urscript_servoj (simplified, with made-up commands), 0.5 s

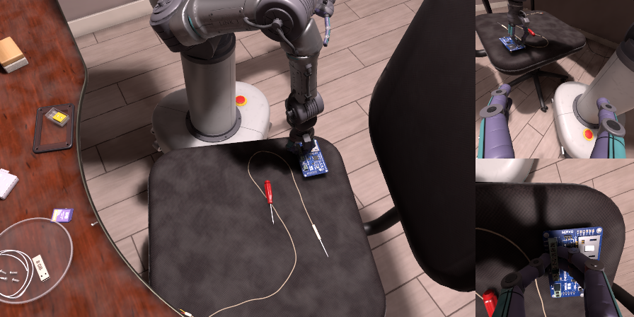R joints 121 4 -4 111 37 -7 -72, 313 -210 520, 8 4 -100, 86 50 8, 4, tips 0 -9 96, 8 6 96, -8 6 96. L joints 120 40 23 114 17 -41 -41, 255 82 621, -24 -83 -50, -97 24 5, 83, tips 0 50 96, 8 -49 97, -8 -49 97. Torso joints 21. Camera 337 -774 1344, -17 51 -85, 95 31 0
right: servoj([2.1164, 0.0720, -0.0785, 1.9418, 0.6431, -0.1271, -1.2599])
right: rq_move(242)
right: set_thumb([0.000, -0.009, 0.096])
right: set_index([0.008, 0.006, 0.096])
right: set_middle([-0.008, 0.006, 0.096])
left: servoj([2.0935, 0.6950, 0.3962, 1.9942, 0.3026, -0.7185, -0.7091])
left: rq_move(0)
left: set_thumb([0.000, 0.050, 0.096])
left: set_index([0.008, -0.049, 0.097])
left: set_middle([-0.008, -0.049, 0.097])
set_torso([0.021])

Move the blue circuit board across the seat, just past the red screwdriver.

right: servoj([2.0615, 0.0919, -0.0600, 1.9097, 0.6381, -0.0958, -1.2629])
right: rq_move(255)
right: set_thumb([0.000, 0.006, 0.088])
right: set_index([0.008, -0.004, 0.091])
right: set_middle([-0.008, -0.004, 0.091])
